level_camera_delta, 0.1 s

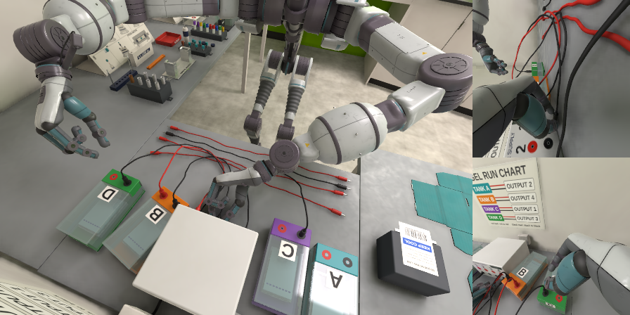R -323 422 355, 54 82 -19, -34 0 -94, 6, tips 22 40 153, 24 77 155, 9 55 93. L -22 610 265, -32 58 -75, 93 7 -35, 6, tips 21 -40 153, 24 -77 155, 9 -55 93. Base. Camera 632, 3 78 62, 100 -4 0

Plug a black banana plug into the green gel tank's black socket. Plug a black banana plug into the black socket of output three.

R500500500500500500501t500500500i500501500m500500499 L500507500500500500499t500500500i500500500m500501500 B500500500
